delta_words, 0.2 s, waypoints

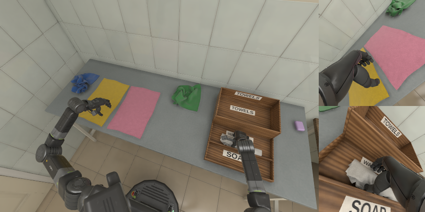R 408 984 335, 0 100 0, 45 0 89, 58, tips 15 12 124, 21 87 126, 4 83 125, -13 83 122, -27 85 109. L -431 857 527, 0 100 0, -54 0 -84, 59, tips 15 -10 125, 21 -84 125, 4 -84 125, -13 -85 122, -28 -87 109. Base. Camera 1010, -6 84 54, 100 7 0

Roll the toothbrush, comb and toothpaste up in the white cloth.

R right 0 open 1t500499500i500498499m500501500r500500500l500500500 L right 0 open 1t500500500i500500500m500500500r500500500l500500500 B500500500
